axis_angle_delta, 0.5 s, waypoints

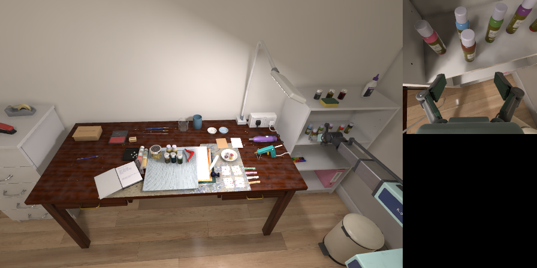R 931 -163 46, 68 -19 -70, -27 -96 0, 96. Base. Camera -47 849 1004, 75 -12 -65, -12 -99 3

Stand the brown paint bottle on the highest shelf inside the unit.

position: -7.5 2.1 2.4; rotation: -0.10 0.93 0.35 0.1
base: 0.0 0.0 0.0
